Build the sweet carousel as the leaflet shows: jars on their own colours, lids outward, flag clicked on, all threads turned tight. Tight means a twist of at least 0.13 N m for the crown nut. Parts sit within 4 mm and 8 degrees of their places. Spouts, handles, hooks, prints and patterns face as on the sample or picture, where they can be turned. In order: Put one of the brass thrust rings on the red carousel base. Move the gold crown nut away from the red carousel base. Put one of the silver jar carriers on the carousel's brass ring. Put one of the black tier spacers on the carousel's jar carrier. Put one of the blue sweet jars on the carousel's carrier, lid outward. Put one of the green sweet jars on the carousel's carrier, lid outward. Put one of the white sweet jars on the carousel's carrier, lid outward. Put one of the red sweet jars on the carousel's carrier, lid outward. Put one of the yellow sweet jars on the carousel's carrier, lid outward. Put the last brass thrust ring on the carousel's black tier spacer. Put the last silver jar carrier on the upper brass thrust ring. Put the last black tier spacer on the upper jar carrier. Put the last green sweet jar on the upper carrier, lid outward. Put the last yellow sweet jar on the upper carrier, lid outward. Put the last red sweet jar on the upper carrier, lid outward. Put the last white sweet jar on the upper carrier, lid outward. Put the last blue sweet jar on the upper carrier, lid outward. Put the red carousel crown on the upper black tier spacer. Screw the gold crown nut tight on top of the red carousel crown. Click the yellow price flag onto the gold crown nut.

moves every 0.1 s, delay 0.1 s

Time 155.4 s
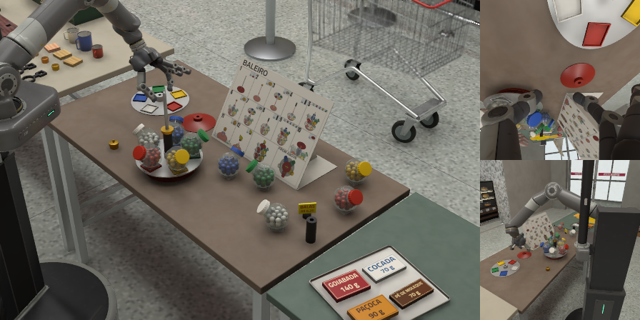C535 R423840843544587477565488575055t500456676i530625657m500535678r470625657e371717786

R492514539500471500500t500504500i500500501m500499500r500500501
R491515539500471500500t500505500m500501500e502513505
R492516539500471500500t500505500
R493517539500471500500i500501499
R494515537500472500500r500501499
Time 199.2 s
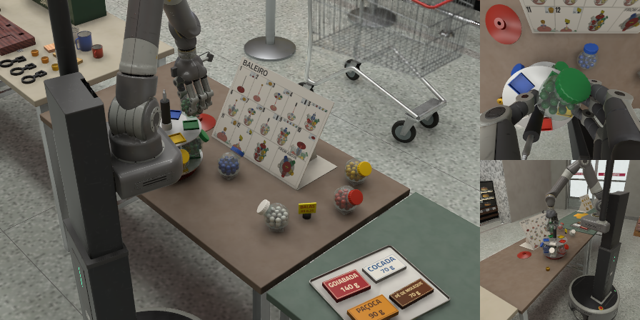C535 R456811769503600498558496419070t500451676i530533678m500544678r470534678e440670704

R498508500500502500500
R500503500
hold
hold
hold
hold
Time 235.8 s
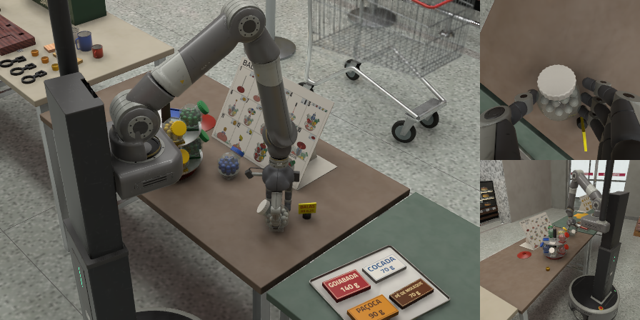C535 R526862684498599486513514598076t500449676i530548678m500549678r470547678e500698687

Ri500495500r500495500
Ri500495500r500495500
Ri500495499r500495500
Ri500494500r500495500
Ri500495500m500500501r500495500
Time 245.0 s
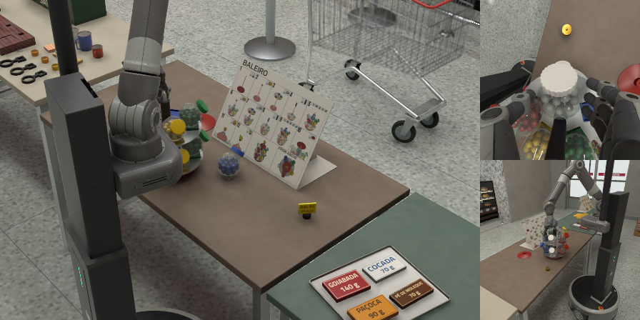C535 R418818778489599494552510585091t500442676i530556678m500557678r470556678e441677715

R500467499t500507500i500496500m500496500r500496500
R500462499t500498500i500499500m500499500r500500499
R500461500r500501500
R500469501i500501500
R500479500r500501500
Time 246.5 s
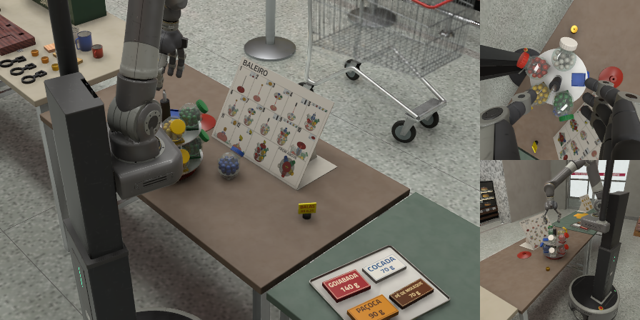C535 R437787772485599497524506597087t500444676i530554678m500554678r470554678e442665690

R535502490502486503500
R544504487502482505500
R550509485502480506500
R551513486502479506500
R543514489502482505500
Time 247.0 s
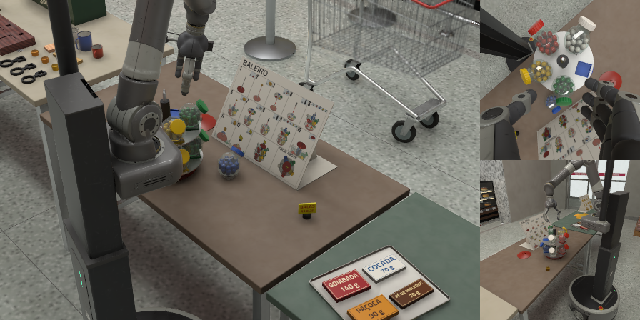C535 R460790765478597496493503600087t500444676i530554678m500554678r470554678e454668690

R533513491501486503500
R522509494500491502500
R515507496500494501500
R515509496500494501500
R519513494500492502500
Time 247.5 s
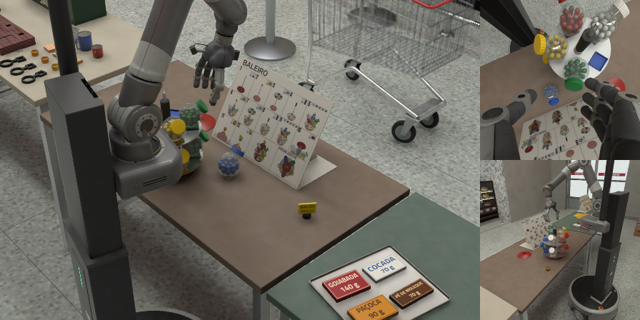C535 R474795761473596492472500596087t500444676i530554678m500554678r470554678e463672693

R526523493500489503500
R531533492500488504500
R529543492500489503500
R522550494500491502500e529529519
R513554496500494501500
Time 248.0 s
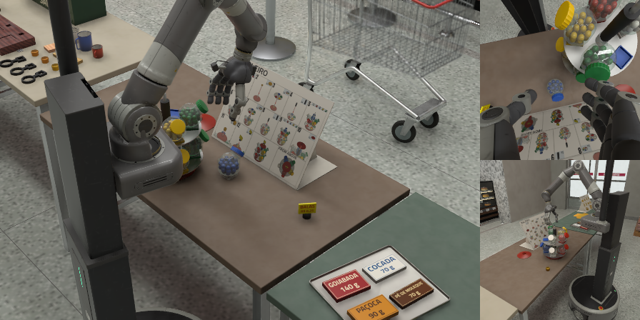C535 R489813757469594486453498588087t500444676i530554678m500554678r470554678e480685700

R506555499
R502548500501499499500
R500539500
R499526500
R499515500
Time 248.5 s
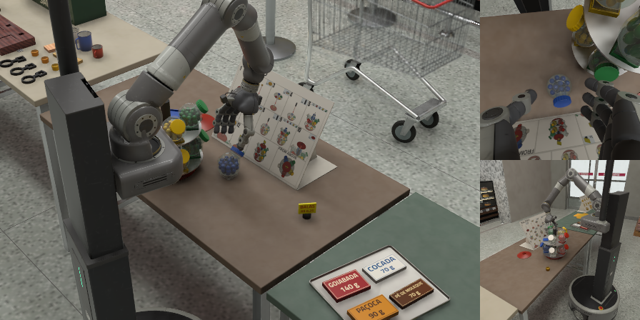C535 R491838756469594484449498586087t500444676i530554678m500554678r470554678e489698707

R500506500
hold
hold
hold
hold
R500505500
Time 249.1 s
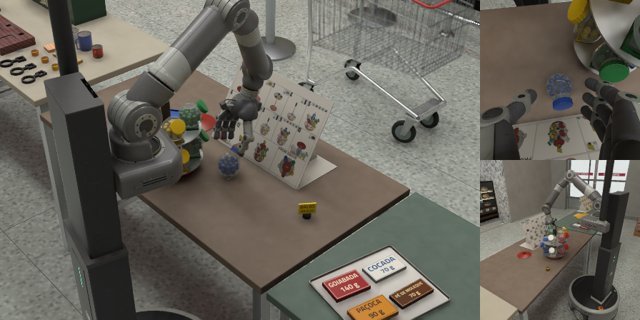C535 R491842756470594485449497586087t500444676i530554678m500554678r470554678e490700709

R499512500
R499523501
R500531501500501500500
R500535501
R500533500
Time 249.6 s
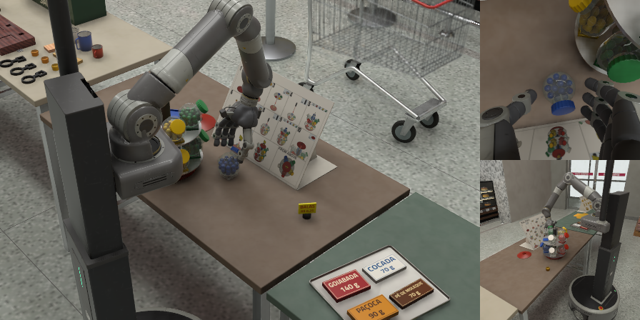C535 R491853757469594485450498587087t500444676i530554678m500554678r470554678e494710713

R500524499
R500514500
R500506500
hold
hold
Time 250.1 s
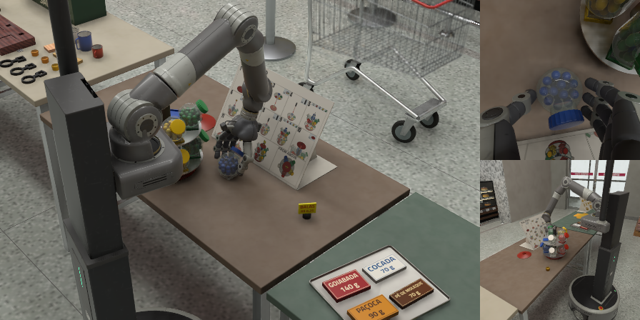C535 R491863757469594485450498587087t500444676i530554678m500554678r470554678e496715715

hold
R500500500
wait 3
Rt500509500i500492500m500492500r500491500
Rt500512500i500488500m500488500r500488500
Rt500512500i500488500m500488500r500488500
Rt500502500i500500499m500500499r500500501
Rt500505499i500500499m500499499r500501500
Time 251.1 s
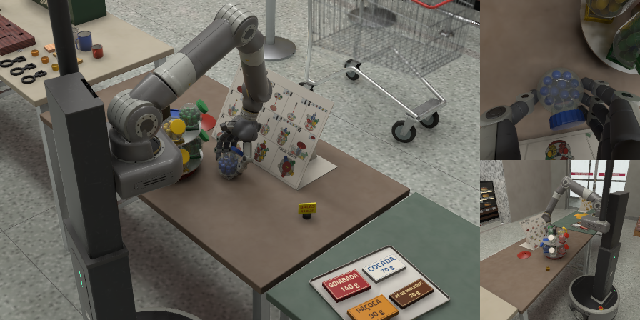C535 R491863757469594485450497587070t500452676i530545678m500545678r470544678e495715715

Rt500515498i500494499m500494499r500496499
Rt500523495i500488498m500488498r500489498
Ri500487499m500487499
R500496500t500524495i500482498m500482498r500490499
R500491500m500481498r500493499
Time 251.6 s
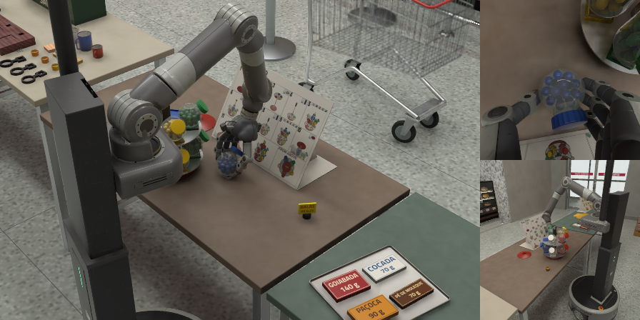C535 R491863757469594485450497587067t500456675i530546678m500547678r470534677e495715715

R500484500i500481497m500480497
R500477500
R500475500
R500480501
R501484506500499501500
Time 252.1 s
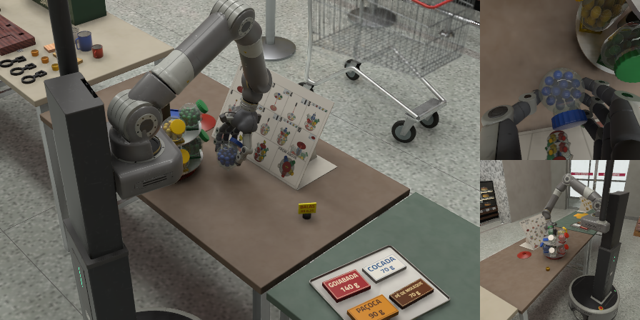C535 R491852757470594485450497587067t500456675i530546678m500546678r470530676e493707712

R500481513500498501500
R500475524500496500500
R499469534499494500500
R499466542499493500500
R500465546500493500500
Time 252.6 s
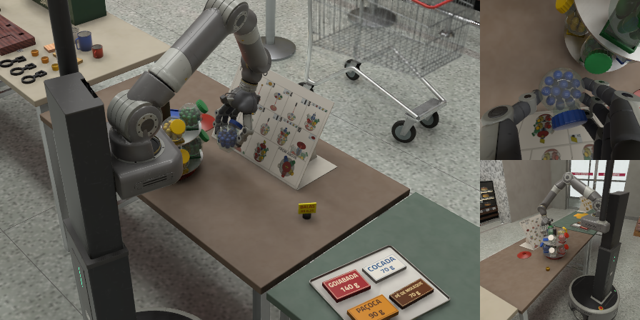C535 R491838772471594482443498582067t500456675i530546678m500546678r470530676e487705716

R498465547500493501500
R496464546500492501500
R491464544500491500500
R483463541500491500500
R471465531500490500500
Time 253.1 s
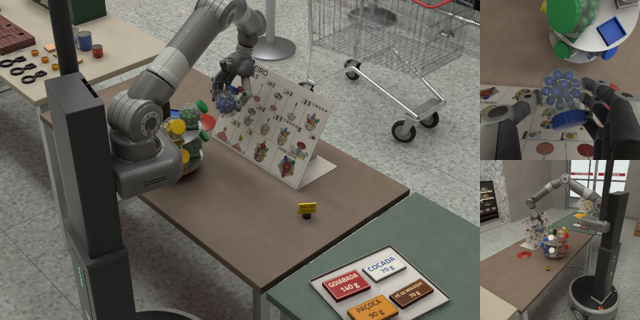C535 R487818797473594478430497572067t500456675i530546678m500546678r470530676e479709728

R461470518500489500500
R453476504501489500500
R448482492501489500500
R447487484500490501500
R447491481499491501500
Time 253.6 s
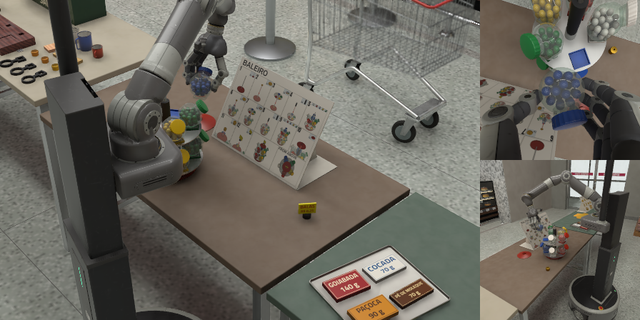C535 R464807799478594474418497557067t500456675i530546678m500546678r470530676e469702729

R453495482499493501500
R460498485500494501500
R473502489500496501500
R485505494500498501500
R494511498
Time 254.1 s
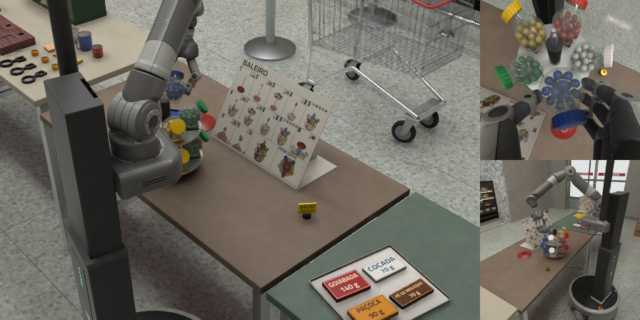C535 R442807791481594471412496547067t500456675i530546678m500546678r470530676e461693726

R499517499
R501519500
R501515500
R500509500500499500500
hold
